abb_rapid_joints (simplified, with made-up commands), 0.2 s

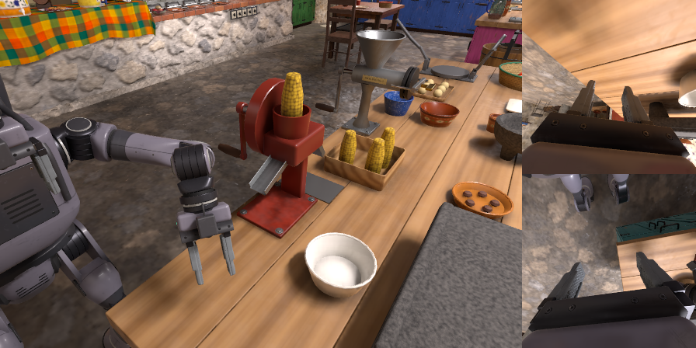R joints 143 1 -101 73 -37 98 -110, 340 24 1130, 0 0 -100, 0 100 0, 94. L joints 74 38 -50 90 70 -90 10, 574 206 956, 44 -27 -86, 53 85 1, 49. Torso joints 269. Camera 885 -44 1445, -51 65 -57, 79 61 -1
T_ROB_R: MoveAbsJ [142.7,1.3,-101.0,73.3,-37.2,97.7,-109.7], v10, fine, tool0;
T_ROB_R: g_MoveTo 94.0;
T_ROB_L: MoveAbsJ [74.3,38.2,-49.6,90.3,69.6,-89.6,10.0], v10, fine, tool0;
T_ROB_L: g_MoveTo 49.2;
Set_torso [269.2];

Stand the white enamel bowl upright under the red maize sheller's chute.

T_ROB_L: MoveAbsJ [80.2,36.3,-53.6,79.8,63.4,-93.6,5.7], v300, fine, tool0;
